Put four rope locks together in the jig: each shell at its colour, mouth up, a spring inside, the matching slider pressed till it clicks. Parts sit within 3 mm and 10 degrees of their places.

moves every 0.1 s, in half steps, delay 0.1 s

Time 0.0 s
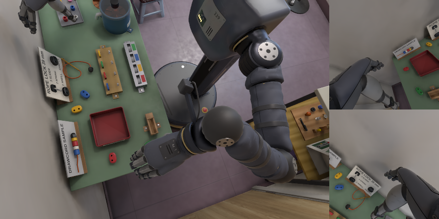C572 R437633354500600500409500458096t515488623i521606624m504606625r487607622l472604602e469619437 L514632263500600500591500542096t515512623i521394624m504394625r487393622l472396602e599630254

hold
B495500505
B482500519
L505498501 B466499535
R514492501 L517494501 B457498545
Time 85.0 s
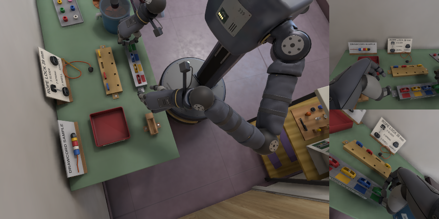C572 R489689380500600500405500470000t518537606i519553608m506543574r490540566l479539560e486647464 L509668320471577557589500546016t515474624i515431626m506456574r490460566l479461559e614664276

R501518502t500504500
R503522501
R501522502t500503501
Rt500503501
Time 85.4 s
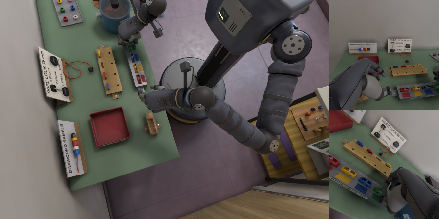C572 R489690380499600499405498470000t517540605i519552607m506543574r490540566l479539560e486648464 L510668320470577557589500546016t515474624i515431626m506456574r490460566l479461559e614664276

hold
hold
hold
R501504502t500490502i498512501
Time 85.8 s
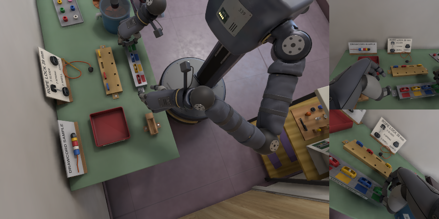C572 R489690380499600499405498470000t517540605i519552606m506543574r490540566l479539560e486648465 L510668320470577557589500546016t515474624i515431626m506456574r490460566l479461559e614664276

R498490497t500488503i498514502
R484482465502500499500i498514501
R474480434t500496500i499503500
R467490415t500501499i500498500
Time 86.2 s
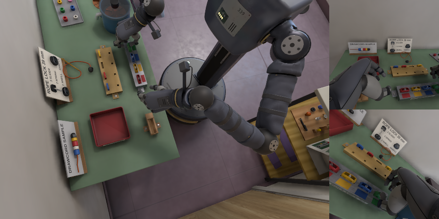C572 R487688375500600500405500470010t517529608i517566608m506543574r490540566l479539560e485647461 L509668321471577557589500546016t515474624i515431626m506456574r490460566l479461559e614664276

R462502406
R461510404t500502499i500498500
R461510404
R460512407
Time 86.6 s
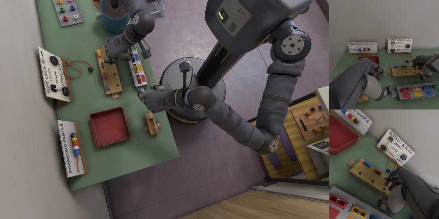C572 R479689355500600501405501470007t517531607i518564608m506543574r490540566l479539560e483647443 L509668320471577557589500546016t515474624i515431626m506456574r490460566l479461559e614664276

R462516409
R468522419
R475528438
R485530467
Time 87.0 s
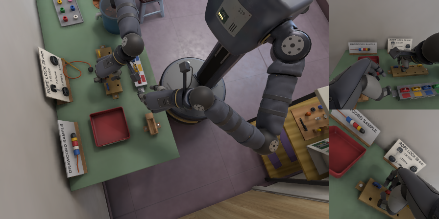C572 R471694335500600501405501470007t517531606i518563608m506543574r490540566l479539560e486648423 L509668320471577557589499546016t515474624i515431626m506456574r490460566l479461559e614664276

R497528490
R500516500
hold
hold
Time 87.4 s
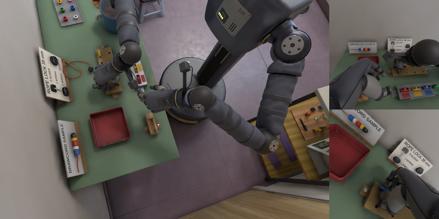C572 R470697333500600500405500470007t517531606i518563608m506543574r490540566l479539560e486650422 L509668320471577557589500546016t515474624i515431626m506456574r490460566l479461559e614664276

hold
Rt500503500i501495500
hold
Rt500503500i501495500
Rt500502500i500495500
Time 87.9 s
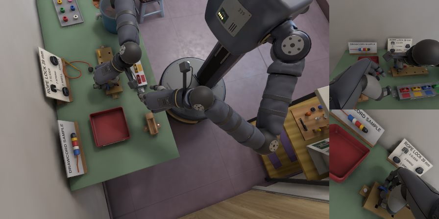C572 R470697333500600500405500470002t517534606i519559608m506543574r490540566l479539560e486650422 L509668320471577557589500546016t515474624i515431626m506456574r490460566l479461559e614664276

Rt500502500i500495500
Rt500502500i500495500
Rt500503500i501495499
Rt500500499i500498498r500500499l500500499
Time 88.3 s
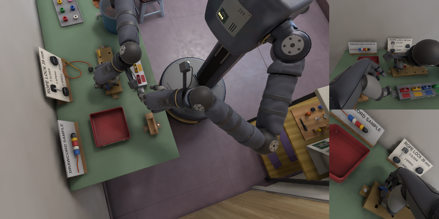C572 R470697333500600500405500470000t517536607i519555609m506543574r490540566l479539560e486650422 L509668320471577557589500546016t515474624i515431626m506456574r490460566l479461559e614664276

Rt501502498i501496497m500500497r500500497l500500497
Rt501503497i501496497
R500494500t501505498i501495498m500500497r500500497l501500497
R500484500t500504498m500500497r500500497l501501497
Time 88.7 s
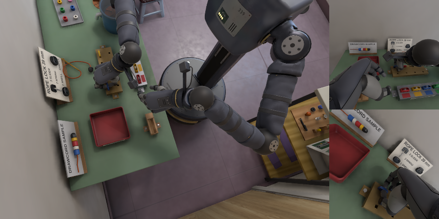C572 R470697333500600500405500470000t518536606i519554608m506543572r490540564l479539557e486650422 L509668320471577557589499546016t515474624i515431626m506456574r490460566l479461559e614664276

R509472511m500500497r500500497
R522464529499502503500m500500497r500500497l500500498
R535464551499502505500m500500497r500500497l500500498
R545470571499502505500e489500556
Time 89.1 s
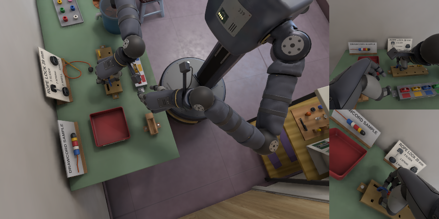C572 R473691338498600500404498471000t518536606i519553608m506543568r490540560l479540554e485647424 L509668320471577557589499546016t515474624i515431626m506456574r490460566l479461559e614664276

R554480582499502505500m500500497r500501497l500501498
R558488584500502504500e491490559
R557492583500504504500e489470556
R555494579500504504500m500501498r499501499l500501499e489456548
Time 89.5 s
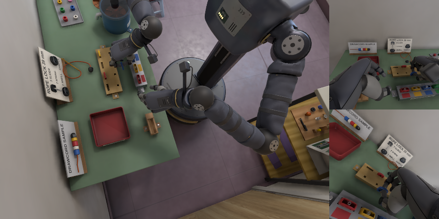C572 R485687355494600498404493472000t517536606i519553608m506544565r490541557l479541552e483646437 L509668320471577557589499546016t515474624i515431626m506456574r490460566l479461559e614664276

R545498567499502503500e494454536
R529506544e497468523
R515510521m500501499r500502499
R505506509502500499500
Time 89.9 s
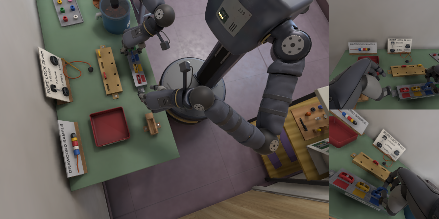C572 R493687367491600497404491474000t517536606i519553608m506545563r490542556l478542551e482638446 L509668320471577557589500546016t515474624i515431626m506456574r490460566l479461559e614664276

hold
hold
hold
R501502497501502497500
R501506497
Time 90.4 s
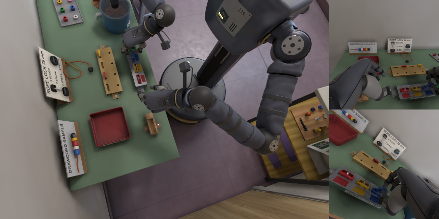C572 R493687368492600498404491474000t517536606i519553608m506545562r490543556l478542551e482638446 L509668320471577557589500546016t515474624i515431626m506456574r490460566l479461559e614664276

R499510498
R500512500499500498500
R501514502
R499516503
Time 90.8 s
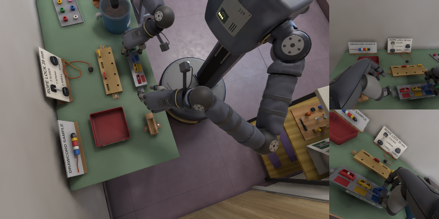C572 R493689367493600498404493475000t517536606i519553608m506545562r490543556l478542551e482639446 L509668320471577557589500546016t515474624i515431626m506456574r490460566l479461559e614664276

R500510500
hold
hold
R500500500
